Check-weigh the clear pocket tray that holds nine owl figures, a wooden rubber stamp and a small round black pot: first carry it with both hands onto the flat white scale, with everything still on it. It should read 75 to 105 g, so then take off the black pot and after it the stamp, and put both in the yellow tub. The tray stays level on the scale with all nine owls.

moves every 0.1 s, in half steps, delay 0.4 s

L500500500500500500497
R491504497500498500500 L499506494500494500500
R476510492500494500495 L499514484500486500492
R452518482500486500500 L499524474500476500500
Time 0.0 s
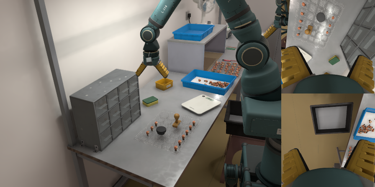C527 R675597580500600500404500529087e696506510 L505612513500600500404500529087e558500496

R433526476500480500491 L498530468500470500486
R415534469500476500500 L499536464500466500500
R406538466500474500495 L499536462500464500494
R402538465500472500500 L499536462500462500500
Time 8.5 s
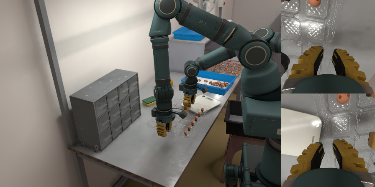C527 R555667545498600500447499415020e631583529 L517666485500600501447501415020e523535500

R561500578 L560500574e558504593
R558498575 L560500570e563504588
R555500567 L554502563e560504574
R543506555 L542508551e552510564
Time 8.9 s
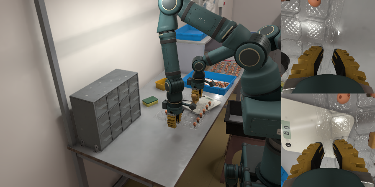C527 R569667562499600500447499415020e644583537 L532667503500600501447500415020e532536525

R534518543 L534516541e538520550
R519526525 L518526523e519530535
R508526513 L508528509e504532524
R503520504 L502520500e498524511
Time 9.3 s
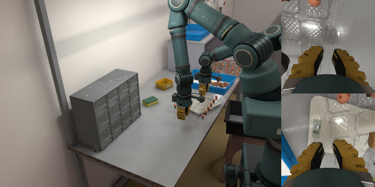C527 R580667576499600500447499415020e650584540 L542667516500600501447500415020e542536538

R500508502 L502508498e496510503
Le498502498
hold
hold
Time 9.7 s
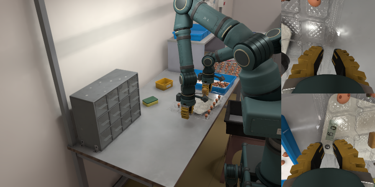C527 R585672582499600500447499415020e651589540 L547672522500600501447501415020e548543548

R498504500 L500506498
R498510500 L499512496
R498516500 L499516496
R500514500502500500517 L500516498498502500518
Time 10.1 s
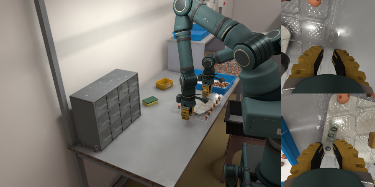C527 R585673582499600500447500415020e651590540 L547672522500600501447501415020e548543548

R500508500 L500510498
hold
hold
hold
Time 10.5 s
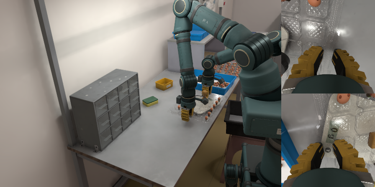C527 R585675582499600500447500415020e650592539 L547675522500600501447501415020e548547550

hold
hold
hold
hold
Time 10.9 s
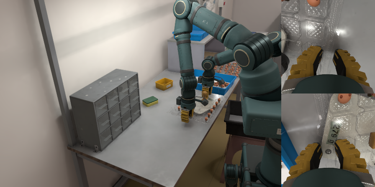C527 R586676582499600501447500415037e650592539 L547676522500600500447500415038e548547550

R500484500 L500484500
R500462500 L500464500e498456476
R506434501 L500438500
R516418501e538442519 L501424504500498500503
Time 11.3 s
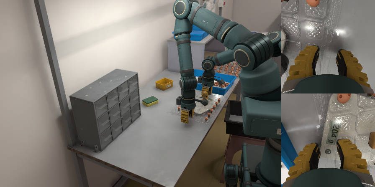C527 R585676582499600501447500415037e650592539 L547676522500600500446500416038e548547550

R542420507 L508434519500490500500
R569434512 L514458534500482500513
R588452516 L520480551500474500500e533472500
R599464519498500498500 L524490565500466500522e537484516
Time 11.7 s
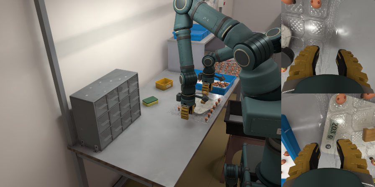C527 R586666582499600501447501415037e655582542 L547666522500600500447500415038e549533542

R605472518 L527496570500464500500e536492520
R603474520 L527496568500466500503e531494517
R599476519 L522498555500472500500e525496512
R588476516498500498500 L515498538500480500500e518498509
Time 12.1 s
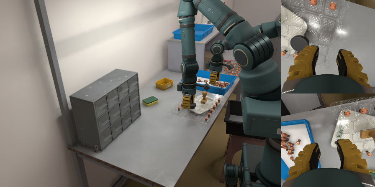C527 R601653584499600501447501415037e673571546 L551658530500600500460500408059e556525541

R569480512 L506498519500490500500e509498504
R546486508 L501498506e502498502
R523494504 L500500500e498500498
Le498502498
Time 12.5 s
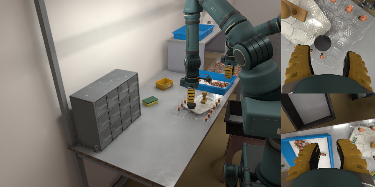C527 R623647588499600501447500415037e691564546 L556657543500600500482500402065e562524544

hold
hold
R500500500 L498516500
L498534500
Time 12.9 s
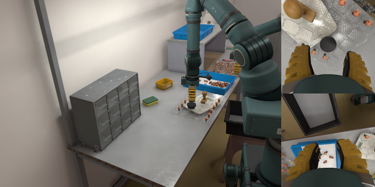C527 R632645590500600500447500415037e696563546 L556657545500600500485500401066e562524544

L498546500e501546536
L500546498e507548539
L500538498e510542535
L500530500e511534528
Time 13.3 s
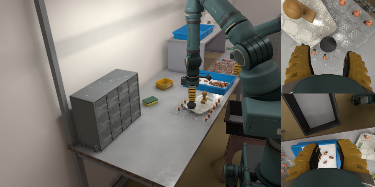C527 R632644589500600500447500415037e696563546 L556659545500600500485500401066e561527547

L500518500e509520517
Le503506506
hold
L500498500500498500470
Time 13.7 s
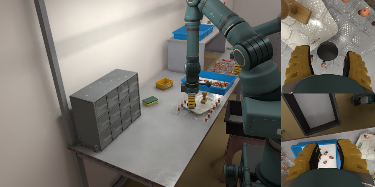C527 R631645590500600500447500415037e696563546 L556668544500600500485500401066e563536554

hold
hold
L500500500
hold
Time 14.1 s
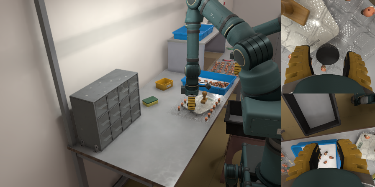C527 R631644590500600500447500415037e696563546 L556670544500600500485500401066e563537555

hold
hold
hold
L500484500500500500493
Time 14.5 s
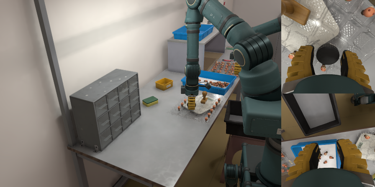C527 R631645590500600500447500415037e696563546 L556670544500600500485500401042e563537554

L498466502500500500504
L495448515
L491442528502500500500
L487456539506492501500
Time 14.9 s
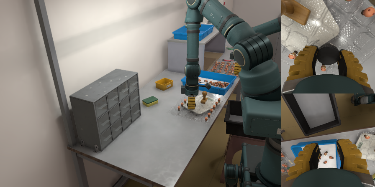C527 R631645590500600500447500415037e696563546 L556670544500600500485500401042e563537554

L483478550513480504500
L478496567517476505500
L471500587519474505500
L469502595519472505500
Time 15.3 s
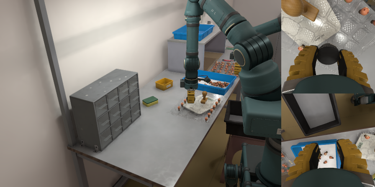C527 R631645590500600500447500415037e696563546 L554658549499600501486501401042e561525544

L467502599519472507500
L466502602519470507500e524524532
L464502604519470507500
L465502600521472506500
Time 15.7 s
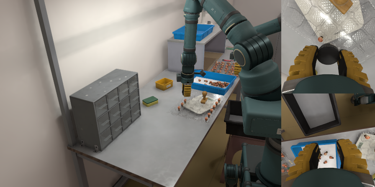C527 R631645590500600500447500415037e696563546 L549657564495599512504513401042e561526546

L466502602521470506500
L465502600519470507500
L466502602520472509500
L465502600520472509500
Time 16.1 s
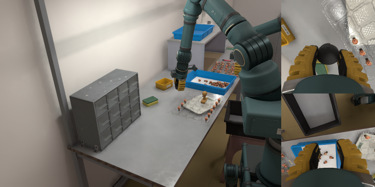C527 R631645590500600500447500415037e696563546 L542658586487596524525527407042e566532552

L467502599521472506500
L469502587519472507500
L475502574517476505500
L479506565511484504500
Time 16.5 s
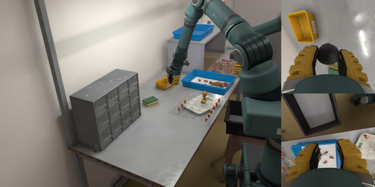C527 R631645590500600500447500415037e696563546 L535658608476591534542541419042e571541560

L478512559507490503500
L482516548e483542507
L486516537502498502500e476536502
L491508518
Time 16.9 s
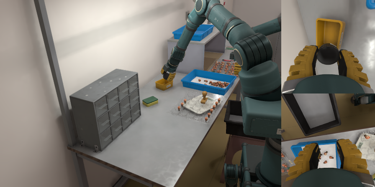C527 R632645590500600500447500415037e696563546 L529659626466585540554552434042e576551566

L497504505
hold
L502500500
hold
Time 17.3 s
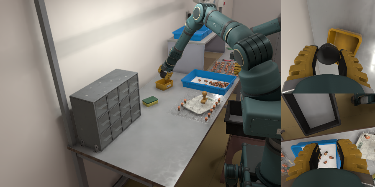C527 R631645590500600500447500415037e696563546 L526662635464584541556554437042e572558567

L500500500500504500500
L502500500500514500500
L502502500500524500500
L502504500498532500500
L502504500498536500500
